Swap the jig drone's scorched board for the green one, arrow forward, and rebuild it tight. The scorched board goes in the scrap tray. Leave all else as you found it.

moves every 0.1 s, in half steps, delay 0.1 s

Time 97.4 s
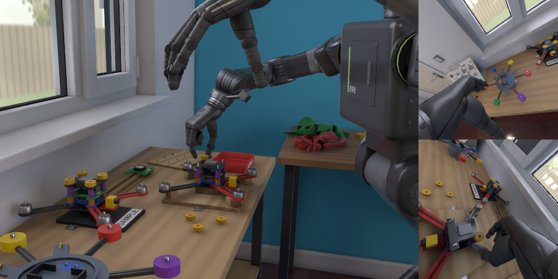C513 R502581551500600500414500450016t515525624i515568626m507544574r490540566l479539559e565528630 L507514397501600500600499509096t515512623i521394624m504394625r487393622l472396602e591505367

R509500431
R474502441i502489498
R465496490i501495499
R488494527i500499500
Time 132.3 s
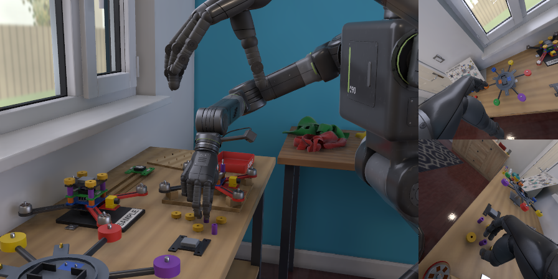C513 R502597492500600500476500403027t515526625i524567625m506567625r490539564l478539559e532543589 L507514397501600500600499509096t515512623i521394624m504394625r487393622l472396602e591505367

R510404554500462500500r500501501
R518414584500456500500r500501501
R525432612500454500500r500501501
R528450627500452500500
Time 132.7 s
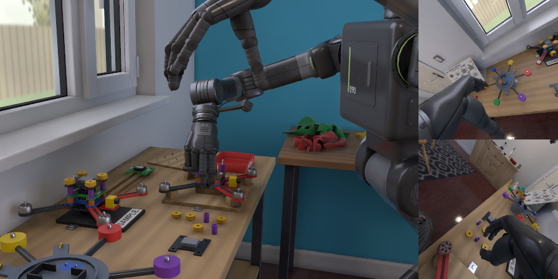C513 R505580504499600500502500400026t515526625i524567625m506567625r490540565l479539560e534534601 L507514396501600501600499509096t515512623i521394624m504394625r487393622l472396602e591505367

R529470633499452498500
R529484628501452497500e550476568
R528494618501458497500e546478557
R522502600502464499500
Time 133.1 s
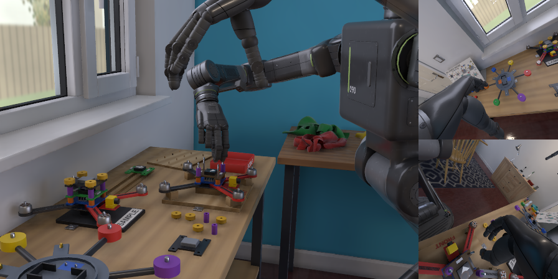C513 R510574529499600500533500406026t515526625i524567625m506567625r490540566l479539560e544529615 L507514397501600500600499509096t515512623i521394624m504394625r487393622l472396602e591505367

R516520576502472499500
R510536550502478499500
R505550525
R502552508
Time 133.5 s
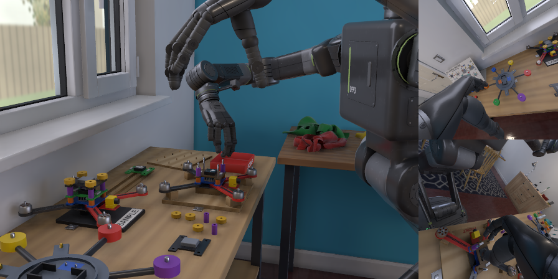C513 R513578542500600500549500413026t515526625i524567625m506567625r490540566l479539560e548529619 L507514397501600500600499509096t515512623i521394624m504394625r487393622l472396602e591505367

R501544502500498500500
R501528502
R501514502500500500500
hold
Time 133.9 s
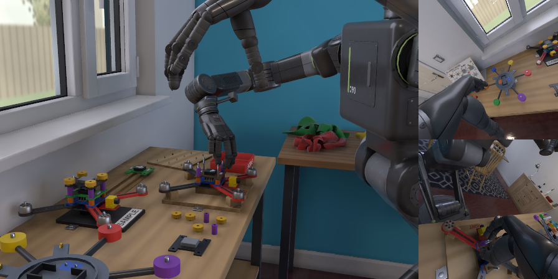C513 R513587543500600500551500414026t515526625i524567625m506567625r490540566l479539560e549533618 L507514397501600500600499509096t515512623i521394624m504394625r487393622l472396602e591505367

hold
R500500500
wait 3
R503498501t500506500i500496500m501495500
hold
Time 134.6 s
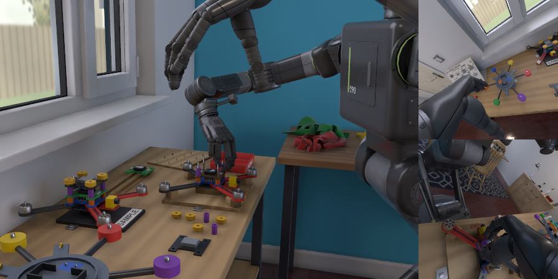C513 R513587542500600500551500414026t515526625i524567625m506567625r490540566l479539560e549533618 L507514397501600500600499509096t515512623i521394624m504394625r487393622l472396602e591505367

Rt500506500i500496501m500495500
Rt500506500i500496501m500495500
Rt500505500i500495500m500495500
Rt500506500i500493500m500494500
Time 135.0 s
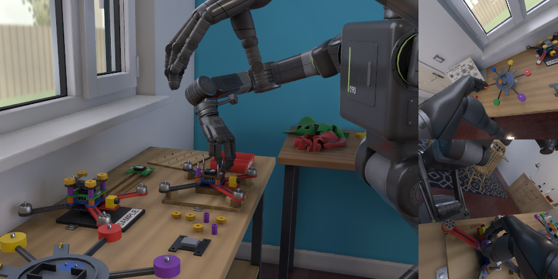C513 R513587542500600500551500414010t515535625i524561626m507559626r490540566l479539560e549533618 L507514397501600500600499509096t515512623i521394624m504394625r487393622l472396602e591505367

Rt500506500i500493500m500494500
Rt500501499i500493499m500499499
Rt500506498i499497499m500498499
Rt501511496i499497498m499496498r500500498l500500498
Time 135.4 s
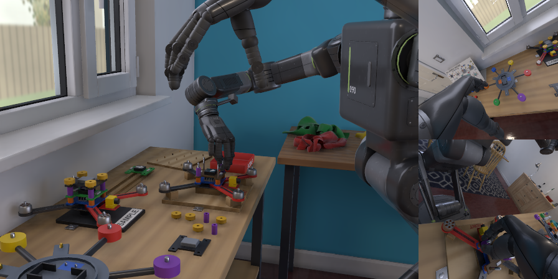C513 R513587542500600500551500414005t515536625i524555626m507557626r490540566l479539560e549533618 L507514397501600500600499509096t515512623i521394624m504394625r487393622l472396602e591505367

Rt501513496i499497498m499495498r500500497
Ri499496498r500500497l501500497
R501490502t501510497r500500497
R501474502r500500497l501501497
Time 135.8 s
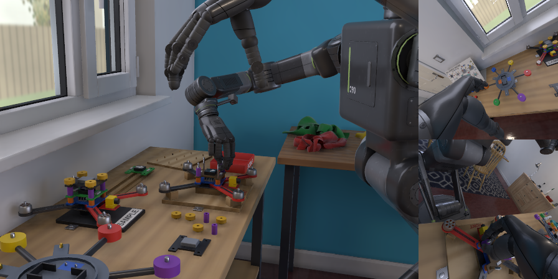C513 R513587543500600500551500414003t515538625i524556625m506556625r490540562l479539557e549533618 L507514397501600500600499509096t515512623i521394624m504394625r487393622l472396602e591505367

R500454500i499495499r500500497
R500442500
R498444492500504500500r500501497l500500498e491476500
R493458476500508500500
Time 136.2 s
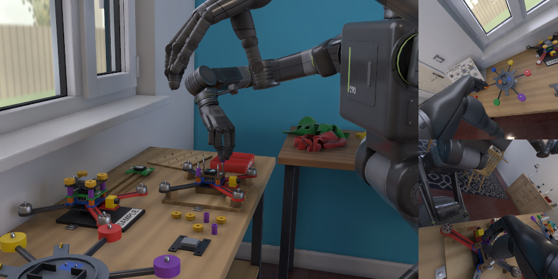C513 R513577542500600500550500413003t515538625i524556626m506556625r490540559l479540554e548529618 L507514397501600500600499509096t515512623i521394624m504394625r487393622l472396602e591505367

R483476450500516500500
R471490420500526500500t500510497i498495498r499501498l500501498
R461498398500532500500
R456504385500536500500
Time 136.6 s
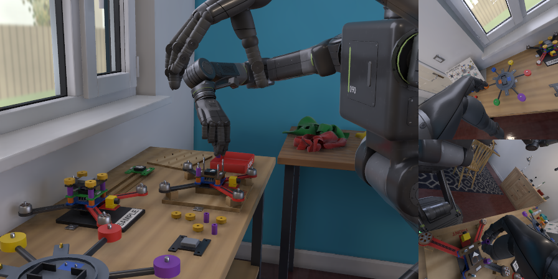C513 R509574531500600500538500408003t515538625i524556626m506556625r490541557l479541552e543529614 L507514397501600500600499509096t515512623i521394624m504394625r487393622l472396602e591505367

R454510379498538501500t500512496i499494497m500494497r500502499l500501499e445510423
R455516376499538503500t500513495i499493497
R456522378499538503500
R454526379499538503500
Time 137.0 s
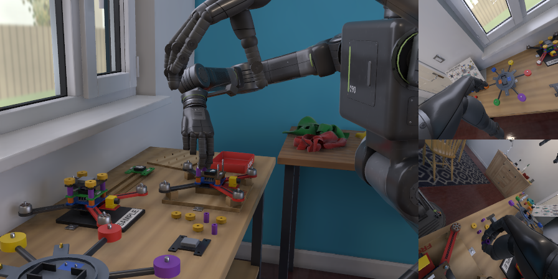C513 R499577507500600500514500401003t515538624i524556625m506556625r490543556l478542551e532532599 L507514397501600500600499509096t515512623i521394624m504394625r487393622l472396602e591505367

R457536387498538501500
R462552400498538501500m500493497
R474568425499534503500e488526433
R482576453499530503500
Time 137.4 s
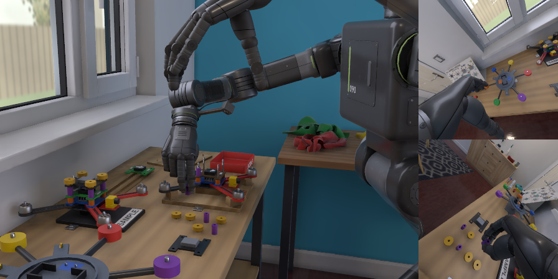C513 R491587483501600500486500401003t515538624i524556625m506556625r490543556l478542551e525537577 L507514396501600500600499509096t515512623i521394624m504394625r487393622l472396602e591505367

R492572477499522503500
R496564493498514501500
R500546500499508503500
R501532502t500509498i498495499m500495498
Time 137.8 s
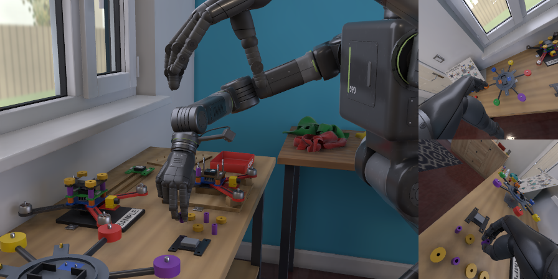C513 R489600480500600500475500403003t515538624i524556625m506556625r490543556l478542551e527543573 L507514397501600500600499509096t515512623i521394624m504394625r487393622l472396602e591505367

R503516501
R501508502t500509497
Ri499495498
hold
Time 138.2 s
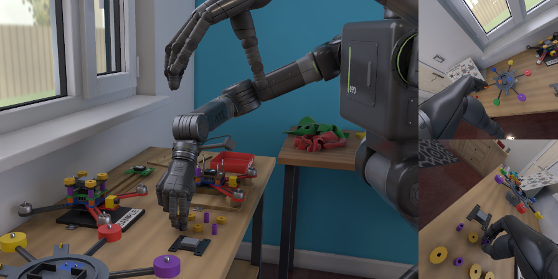C513 R489603480500600500475500403003t515538625i524556626m506556625r490543556l478542551e527544573 L507514396501600500600499509096t515512623i521394624m504394625r487393622l472396602e591505367

hold
hold
Rt500505499i499498499m500498499
Rt500500501i500500501m500499500
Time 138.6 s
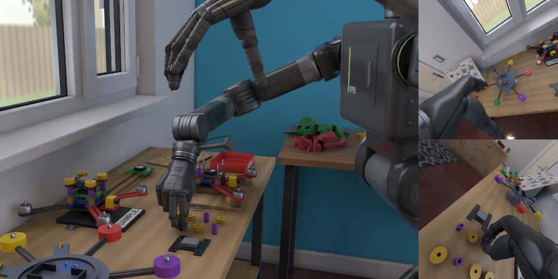C513 R489603480500600500475500403003t515538624i524556626m506556625r490543556l478542551e527544573 L507514396501600500600499509096t515512623i521394624m504394625r487393622l472396602e591505367

Rt500499500i500501500m500501500
Rt500499500i500501500m500502500
Rt500498499i500502499m500503500
Rt500497500i500503500m500503500
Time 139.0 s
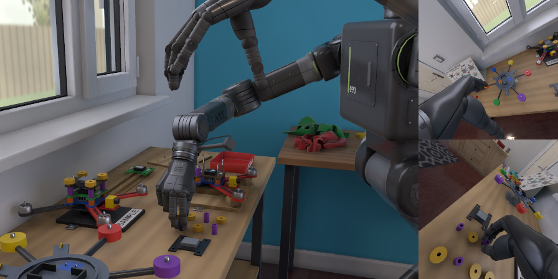C513 R489603480500600500475500403007t515535625i524558626m506558626r490543556l478542551e527544573 L507514396501600500600499509096t515512623i521394624m504394625r487393622l472396602e591505367

Rt500492500i500509500m500508500r500498504l501498502
Rt500492500i500509500m500508500l500499503
Rr500498507l501498506
Rl500499504
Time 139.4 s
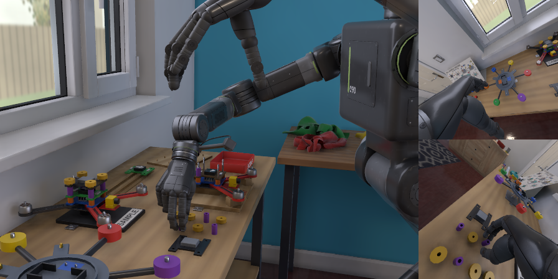C513 R489603480500600500475500403025t514527625i524567626m506567626r490541560l478540555e527544573 L507514397501600500600499509096t515512623i521394624m504394625r487393622l472396602e591505367

Rr500500504l500500502
Rr500500502l500500502
R501488502r500500502
R501468502
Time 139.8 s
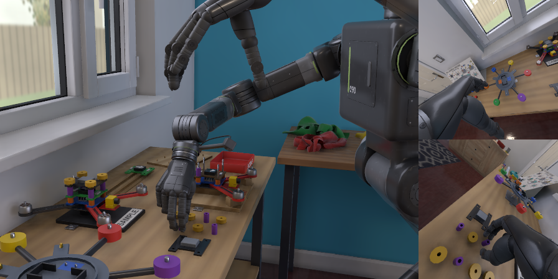C513 R489602480500600500475500403026t514526625i524568626m506568626r490541565l478539558e527544573 L507514397501600500600499509096t515512623i521394624m504394625r487393622l472396602e591505367

R502440508500492500500r500500501l501500501
R504414519500480500500
R506406543502466499500
R511412572499460498500l500500501
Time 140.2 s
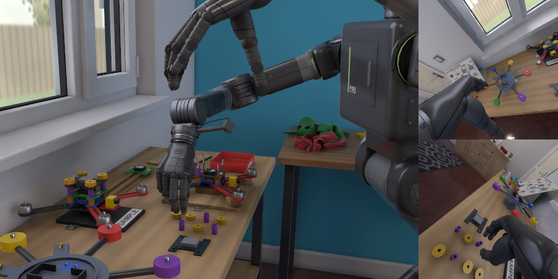C513 R489590482499600500483500401026t514526625i524568626m506568626r490541566l479539559e526540575 L507514396501600500600499509096t515512623i521394624m504394625r487393622l472396602e591505367

R515434604499456498500e511466572
R519454627500452500500e521474582
R520466636502450499500e529480580
R520472636501452497500e531484572
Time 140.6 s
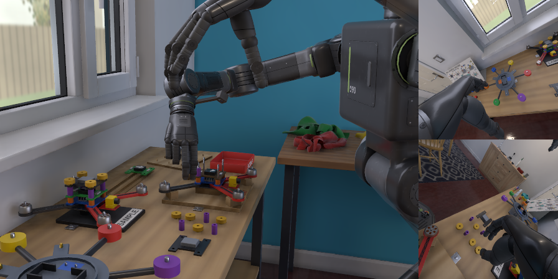C513 R493577506499600500518500402026t514526625i524568626m506568626r490541566l479539560e529532593 L507514397501600500600499509096t515512623i521394624m504394625r487393622l472396602e591505367

R518478625501456497500
R516486613499460498500
R515504591502466499500
R510524566502474499500
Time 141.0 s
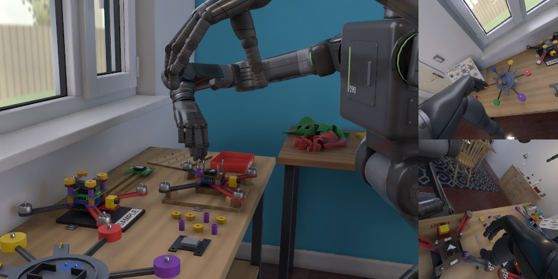C513 R495574526499600499542500409026t514526625i524568626m506568626r490541566l479539560e534530602 L507514397501600500600499509096t515512623i521394624m504394625r487393622l472396602e591505367

R507542537502482499500
R503552517
R501550506
R501536502
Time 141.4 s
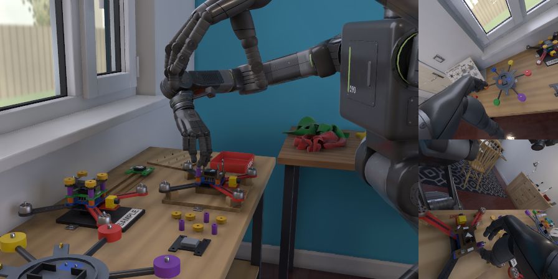C513 R496584533500600500551500414026t514526625i524568626m506568626r490541566l479539560e536534604 L507514397501600500600499509096t515512623i521394624m504394625r487393622l472396602e591505367

R501520502
R503510501
hold
hold
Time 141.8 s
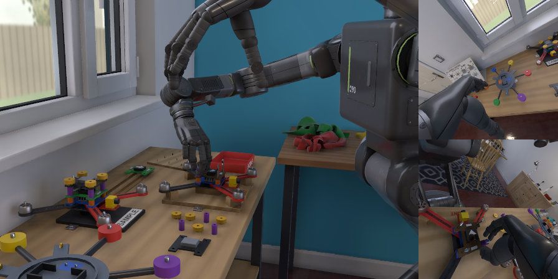C513 R496587533500600500551500414026t514526625i524568626m506568626r490541566l479539560e537535603 L507514397501600500600499509096t515512623i521394624m504394625r487393622l472396602e591505367

R501498502
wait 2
Rt501504500i500496500m500496500
Rt501506500i500494500m500494500
Rt500506500i500494500m500494500
Rt500506500i500494500m500494500
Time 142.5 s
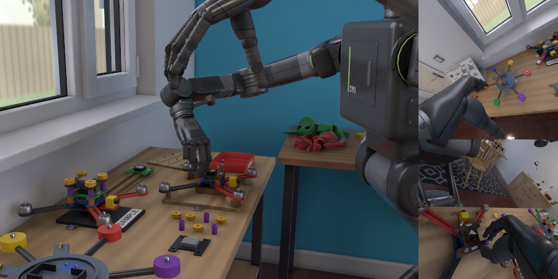C513 R496587533500600500551500414016t515531625i524562626m506562626r490541566l479539560e537535603 L507514397501600500600499509096t515512623i521394624m504394625r487393622l472396602e591505367

Rt500505500i500494500m500494500
Rt500506500i500494500m500494500
Rt500506499i500493499m500494499
Rt500503499i499497499m500498499
